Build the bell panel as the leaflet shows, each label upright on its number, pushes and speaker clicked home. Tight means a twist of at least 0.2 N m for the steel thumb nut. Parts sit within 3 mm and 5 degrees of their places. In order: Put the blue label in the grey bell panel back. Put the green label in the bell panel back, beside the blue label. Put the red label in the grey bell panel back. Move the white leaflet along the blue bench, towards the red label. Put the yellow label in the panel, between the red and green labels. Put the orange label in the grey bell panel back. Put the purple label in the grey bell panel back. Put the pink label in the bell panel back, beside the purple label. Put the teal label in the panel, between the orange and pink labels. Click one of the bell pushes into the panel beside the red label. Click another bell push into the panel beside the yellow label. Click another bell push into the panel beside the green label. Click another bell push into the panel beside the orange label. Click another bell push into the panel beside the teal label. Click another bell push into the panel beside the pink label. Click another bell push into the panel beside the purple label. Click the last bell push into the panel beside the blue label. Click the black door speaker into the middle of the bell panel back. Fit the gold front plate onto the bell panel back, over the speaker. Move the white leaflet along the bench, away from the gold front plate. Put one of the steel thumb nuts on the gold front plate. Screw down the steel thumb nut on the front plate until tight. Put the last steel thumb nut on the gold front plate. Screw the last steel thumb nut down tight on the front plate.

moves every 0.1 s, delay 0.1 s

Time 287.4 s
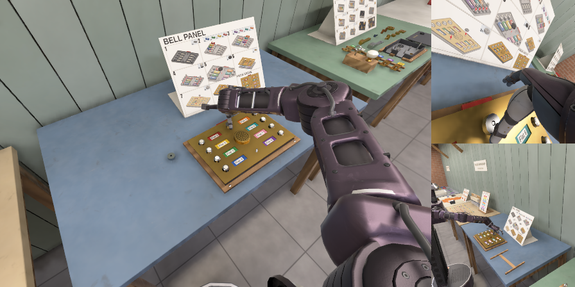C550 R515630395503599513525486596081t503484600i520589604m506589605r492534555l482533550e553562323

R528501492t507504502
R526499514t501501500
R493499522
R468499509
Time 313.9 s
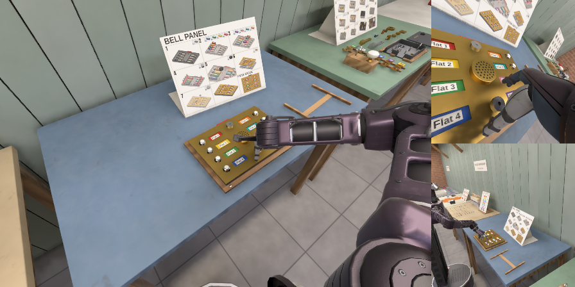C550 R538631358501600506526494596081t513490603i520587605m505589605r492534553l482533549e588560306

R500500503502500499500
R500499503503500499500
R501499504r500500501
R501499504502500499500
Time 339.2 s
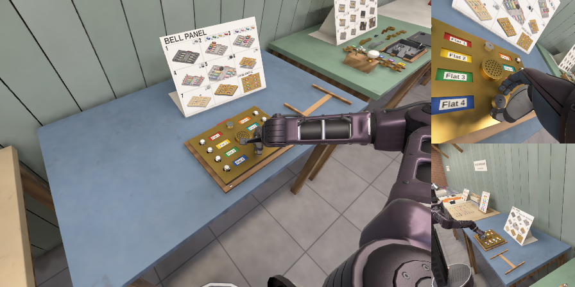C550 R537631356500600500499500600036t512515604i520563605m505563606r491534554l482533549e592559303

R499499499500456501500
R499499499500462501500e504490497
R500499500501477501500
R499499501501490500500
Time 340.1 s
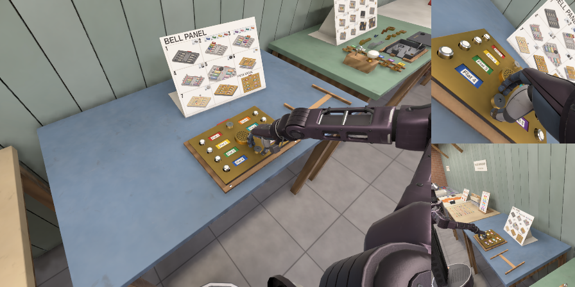C550 R537631356500600500437500578036t513515604i520563605m505563606r491534555l481533549e595555299

Ri500494500m500494500
Rt500504500i500494500m500494500
Rt500499500i500494500m500494500
Ri500494500m500494500
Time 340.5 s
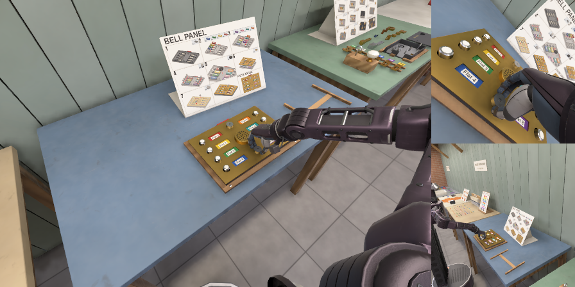C550 R537631356500600500437500578024t513519604i520557606m505556606r491534555l482532550e595555299

Ri500498500m500494500
Rt501508499i500496499m500497498l500500499
Rt501518496i499492497m500493496r500500498l500500498
Rt502526492i498488495m500489494l501500498
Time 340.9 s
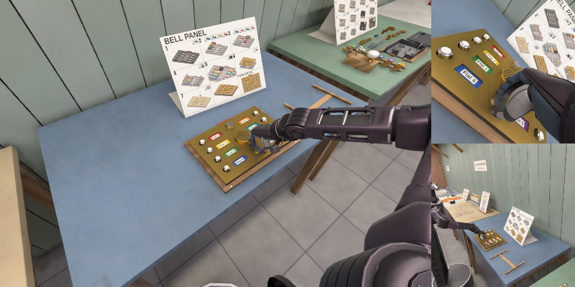C550 R537631356500600500437500578021t513519604i520553606m505552606r491534555l482532550e595555299

R499500499500501500500i498487495r500500498l501500498
R499500499500507500500t503525491i498486495m499487494r500500498l501500498
R499500499500513500500r500500498
R499499499500517500500r500500498l500500498
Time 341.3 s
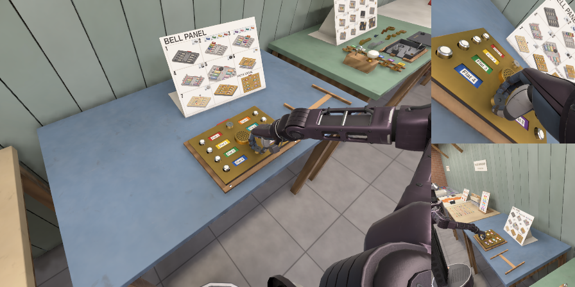C550 R537631356500600500439500580018t512521604i521553605m506551605r492534553l483533548e595555299

R499499499500518500500r500500498l500500498
R499499499500518500500
R499499500501518500500t507524491r500500498l500501498
R500499500501518500500
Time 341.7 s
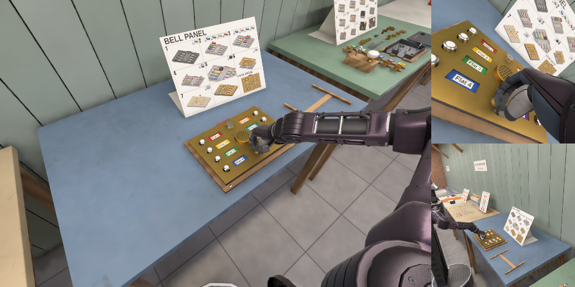C550 R537631356500600500459500591017t509522604i521551605m505551605r492534551l482533545e595557299

R500499500501517500500t510525492r500501498
R499499499500511500500
R499499499500505500500t512525492l500501499
Rt514525491r500501499
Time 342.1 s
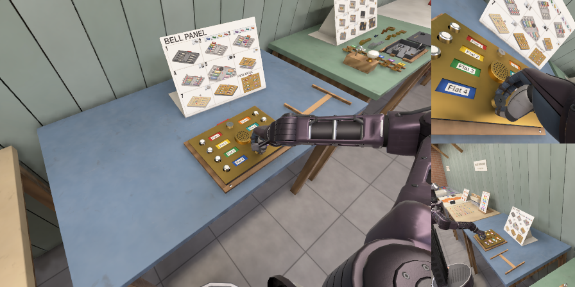C550 R537631356500600500479500598016t506522604i521550605m505552605r492534548l482534544e594558300

hold
hold
Rt515526491r500501499l500501499
hold
Rt516526490i496488495
hold
Rt517526490
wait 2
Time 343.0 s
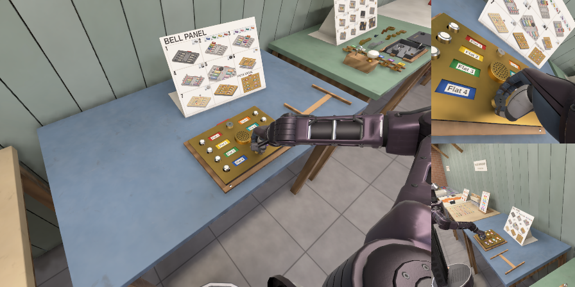C550 R537631356500600500478499598017t507522604i520551605m505552605r492536547l482535542e594558300

R499499499500508500500
R499499499500514500500
R499499499500518500500
R499499499500519500500e491500509
R497499499500519500500
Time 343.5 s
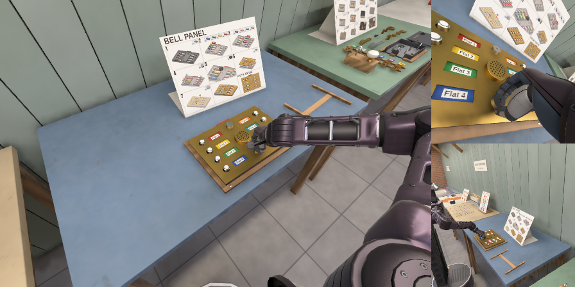C550 R537631356500600500492500600017t507522604i520552605m505551605r492536547l482535542e593559301

R496499499500519500500t517526490i498484494m500492496
R494499499500518500500
R493499499500517500500
R493499499500512500500i496483493m500495498
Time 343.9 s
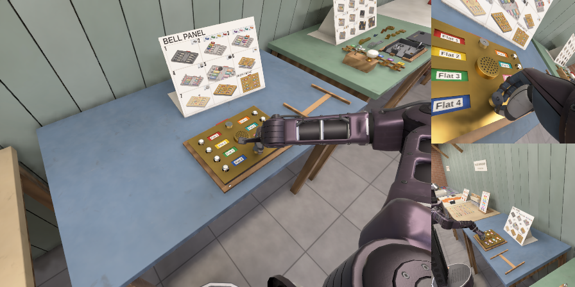C550 R538631356500600500516500599013t509524604i521552605m505547603r492536547l482535542e589559304

hold
R493499500
hold
hold
Rt509512497i500491498m500497499
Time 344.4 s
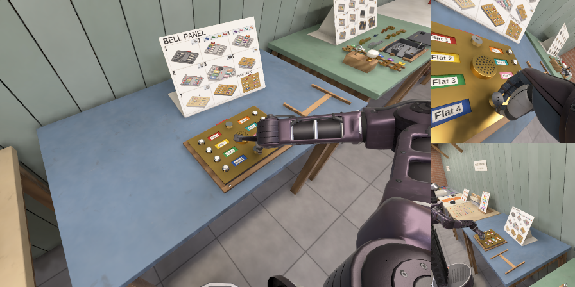C550 R538631356501600500526499597013t507525603i518553605m505547604r492536547l482535542e587560306

R493498500t500501500i501500500m500499500
Rt500498500i500502500m500502500
Rt502496500i499504500m500504500
Rt505490501i499510500m500513500r500500501l500500501
Rt508491501i501509500m500514500r500497503l501498504
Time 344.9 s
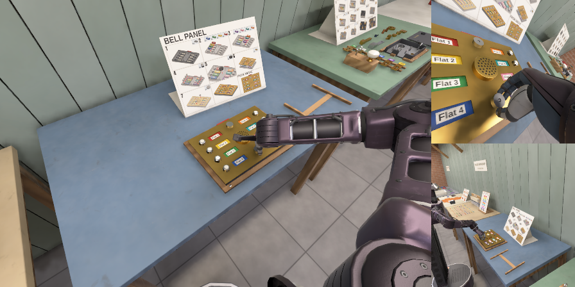C550 R537631356500600500526500597021t506521603i518556606m504552605r492536547l482535542e588560306

Rt506494501i502505500m501513500r500498505l500499503
Rt503499500m501504500r500499503l500498504
Rr500500502l500500503
Rt500502500m500498500r500500502
